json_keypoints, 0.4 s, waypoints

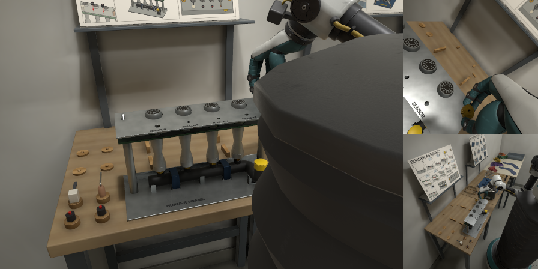R 364 -281 195, 0 1 -100, 98 -20 0, 18, tips 13 30 124, 25 63 125, 5 64 125, -9 41 58, -21 40 52. Base. Camera 52 248 393, 62 -65 -44, -73 -68 -2
{"arm": {"points": [363.2, -281.5, 315.2, 345.0, -277.0, 195.2, 382.5, -284.7, 195.3], "thumb": [13.2, 29.9, 123.9], "index": [24.6, 62.9, 125.5], "middle": [5.5, 63.6, 125.2], "ring": [-9.4, 40.6, 57.6], "little": [-21.4, 40.1, 52.5]}, "base": [0.0, 0.0, 0.000]}

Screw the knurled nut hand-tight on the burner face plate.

{"arm": {"points": [364.0, -281.4, 315.1, 341.7, -286.3, 195.0, 386.7, -276.7, 195.1], "thumb": [13.9, 25.5, 124.0], "index": [24.7, 66.9, 125.5], "middle": [5.5, 67.0, 125.2], "ring": [-9.4, 40.2, 58.7], "little": [-21.3, 39.6, 53.0]}, "base": [0.0, 0.1, 0.001]}
